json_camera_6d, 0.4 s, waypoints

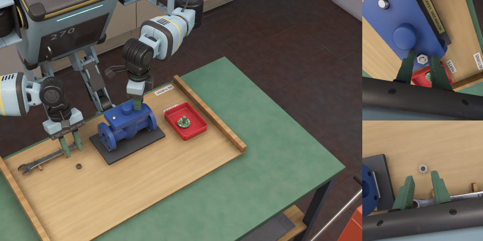R -334 92 1568, 19 85 50, -80 43 -43, 30. L -134 -57 1602, -5 65 75, 16 -74 65, 27. Base. Camera 1341, 5 -65 -75
{"right": {"position": [-0.334, 0.092, 1.568], "rotation": [0.575, 0.316, -0.755, -0.796, 0.427, -0.428], "gripper": 0.030}, "left": {"position": [-0.134, -0.057, 1.602], "rotation": [-0.985, -0.155, 0.069, 0.162, -0.740, 0.652], "gripper": 0.027}, "base": [0.000, 0.000, 0.000]}

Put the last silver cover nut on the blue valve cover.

{"right": {"position": [-0.334, 0.091, 1.568], "rotation": [0.575, 0.316, -0.755, -0.797, 0.427, -0.428], "gripper": 0.030}, "left": {"position": [-0.134, -0.057, 1.602], "rotation": [-0.764, 0.468, -0.445, -0.644, -0.599, 0.476], "gripper": 0.027}, "base": [0.000, 0.000, 0.001]}
